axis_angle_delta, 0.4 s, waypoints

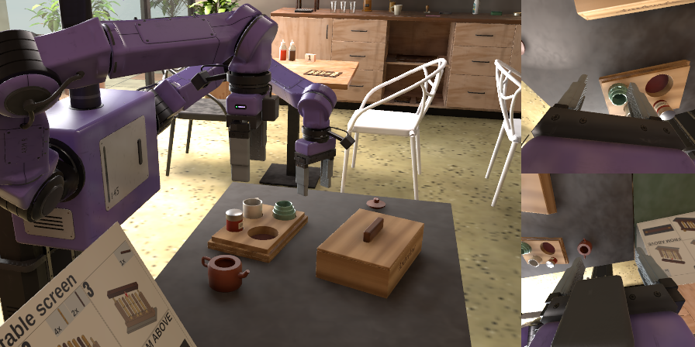R 435 -160 330, 1 0 -100, 0 -100 0, 94. L 478 286 119, 1 0 -100, -57 -82 0, 71. Base. Camera 676 -1036 657, -23 91 -36, 97 25 1

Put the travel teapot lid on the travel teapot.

right position: 0.5 0.0 -0.3; rotation: 0.05 1.00 -0.08 0.3
left position: 0.4 0.0 -0.3; rotation: 0.08 1.00 0.01 0.3
base: 0.0 0.0 -0.1
